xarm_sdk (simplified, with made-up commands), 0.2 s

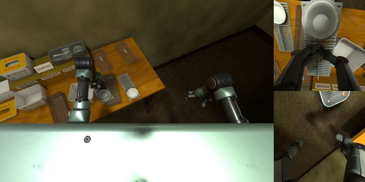R 364 -361 146, 0 0 -100, 33 94 0, 87, tips 0 -53 146, 12 52 147, -12 51 147. L 462 244 145, 0 1 -100, -50 86 0, 0, tips 0 7 145, 12 -7 146, -12 -7 146. Base. Head 0 65. Camera 113 -2 834, 42 0 -91, 0 -100 0
right.set_servo_cartesian([363.6, -360.6, 146.4, 179.9, -0.2, 160.8])
right.set_gripper_position(589)
right.move_thumb(0.0, -53.0, 145.7)
right.move_index(11.5, 51.6, 146.9)
right.move_middle(-11.5, 51.2, 146.9)
left.set_servo_cartesian([462.4, 244.2, 145.1, 179.9, 0.4, -149.8])
left.set_gripper_position(0)
left.move_thumb(0.0, 7.2, 144.9)
left.move_index(11.5, -7.2, 146.2)
left.move_middle(-11.5, -6.9, 146.4)
base.move(0.0, 0.0, 0.0)
head.move(0.0, 65.3)

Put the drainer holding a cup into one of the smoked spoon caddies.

right.set_servo_cartesian([363.4, -359.9, 146.7, 180.0, -0.2, 160.9])
right.set_gripper_position(591)
right.move_thumb(0.0, -52.7, 145.7)
right.move_index(11.5, 52.0, 146.9)
right.move_middle(-11.5, 51.6, 146.9)
left.set_servo_cartesian([462.3, 244.9, 145.2, 179.9, 0.3, -149.8])
left.set_gripper_position(3)
left.move_thumb(0.0, -11.6, 134.3)
left.move_index(11.5, 7.4, 138.9)
left.move_middle(-11.5, 8.8, 138.9)
base.move(-30.5, 52.6, -0.1)
